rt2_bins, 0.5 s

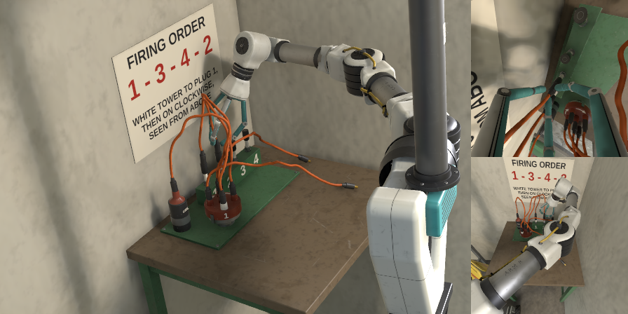R 712 -528 166, 36 29 -88, -89 40 -23, 21, tips 0 -15 198, 18 9 197, -14 5 198. Base. Camera -255 1058 1125, 44 -76 -48, -89 -43 -13

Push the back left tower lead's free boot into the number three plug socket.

0 128 128 129 128 128 128 205 128 125 129 126 128 129 126 131 129 128 128 128
